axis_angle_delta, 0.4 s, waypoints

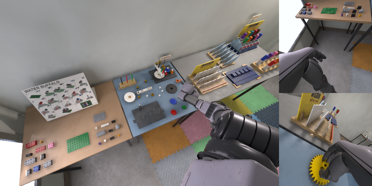R 138 -721 23, 0 0 -100, -64 -77 0, 29, tips 14 24 124, 22 68 125, 5 69 125, -11 40 66, -27 38 59. L 77 287 132, -41 -34 -84, -86 -17 49, 96, tips 15 12 123, 26 -105 124, 5 -106 125, -16 -106 122, -40 -102 103. Base. Head -53 60. Camera 200 -53 936, 30 -40 -87, -80 -60 0

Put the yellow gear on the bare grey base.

right position: 0.2 0.8 0.1; rotation: -0.04 -0.03 1.00 1.0; gripper: 0.0; thumb: 0.3 2.2 -0.6; index: -0.1 -1.1 -0.3; middle: 0.0 -1.0 -0.4; ring: 0.0 0.0 -0.3; little: 0.0 0.0 -0.3
left position: 0.0 0.0 0.0
base: 0.0 0.0 0.0
